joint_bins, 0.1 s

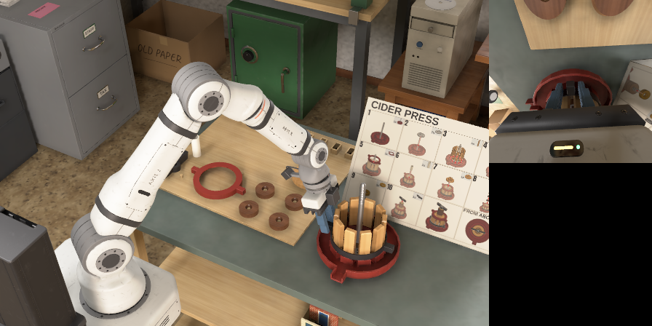R joints 32 36 106 -23 32 76, 508 -329 55, 1 -25 -97, 100 2 0, 30. Torso joints 447. Base. Camera -603 -826 1303, 63 42 -65, 52 -85 -5

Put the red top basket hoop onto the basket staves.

127 125 128 129 131 127 68 128 128 128 128
